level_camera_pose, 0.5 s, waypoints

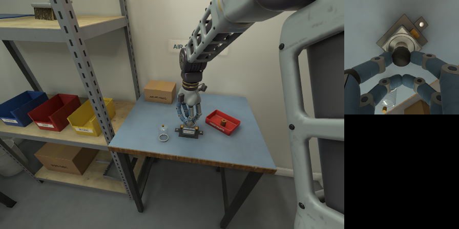R 66 410 502, -1 100 1, 62 1 -78, 20, tips 18 -18 147, 18 18 147, -18 6 143, -18 -6 143. Camera 505, 0 61 79, 100 0 0
R516603376499600501562501422020t500500500i500500500m500500500r500500500

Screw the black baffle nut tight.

R516603377499600501544501410006t500510496i500485495m500494497r500506497
